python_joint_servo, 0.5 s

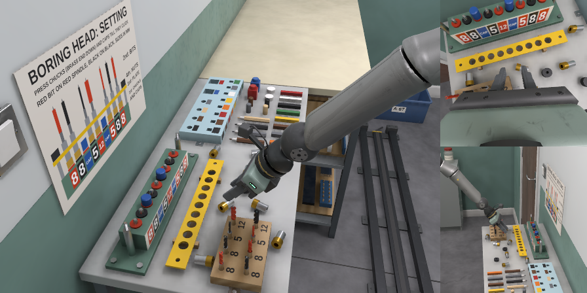R joints -21 32 -21 111 5 1 13, 654 3 911, 62 -12 -78, -20 -98 0, 33. Torso joints 481. Base. Camera 524 651 1515, 19 -79 -59, -97 -22 -2
arm.servo_j([-0.364, 0.551, -0.373, 1.943, 0.081, 0.023, 0.227])
arm.gripper.move(0.033)
torso.move(0.481)
base.move(0.000, 0.000, 0.000)

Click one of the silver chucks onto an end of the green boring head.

arm.servo_j([-0.456, 0.496, -0.485, 2.233, 0.128, -0.173, 0.269])
